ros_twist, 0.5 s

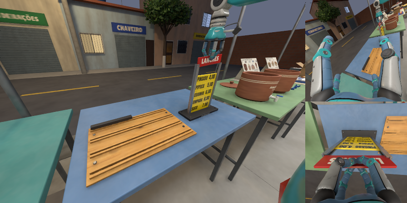R 429 -630 319, 3 -8 -100, 80 60 -2, 5, tips 0 -8 121, 9 0 123, 0 11 122, -10 0 122. L 414 177 395, 46 -88 -7, -82 -46 33, 126, tips 0 73 123, 73 0 123, 0 -73 123, -73 0 123. Base. Head -37 25. Camera 150 -55 338, 73 -54 -43, -60 -80 0

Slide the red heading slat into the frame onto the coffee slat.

right_twist: {linear: {x: -0.001, y: -0.009, z: -0.071}, angular: {x: 0.14, y: -0.03, z: -0.01}}
right_gripper: {position: 0.000}
right_thumb: {thumb_x: 0.000, thumb_y: 0.000, thumb_z: 0.000}
right_index: {index_x: 0.000, index_y: 0.000, index_z: 0.000}
right_middle: {middle_x: 0.002, middle_y: 0.000, middle_z: 0.000}
right_ring: {ring_x: 0.000, ring_y: 0.000, ring_z: 0.000}
left_twist: {linear: {x: 0.000, y: 0.000, z: 0.000}, angular: {x: 0.00, y: 0.00, z: 0.00}}
left_gripper: {position: 0.126}
left_thumb: {thumb_x: 0.000, thumb_y: 0.000, thumb_z: 0.000}
left_index: {index_x: 0.000, index_y: 0.000, index_z: 0.000}
left_middle: {middle_x: 0.000, middle_y: 0.000, middle_z: 0.000}
left_ring: {ring_x: 0.000, ring_y: 0.000, ring_z: 0.000}
cmd_vel: {linear: {x: 0.000, y: 0.000}, angular: {z: 0.000}}
head: {pan: 0.00, tilt: 0.00}
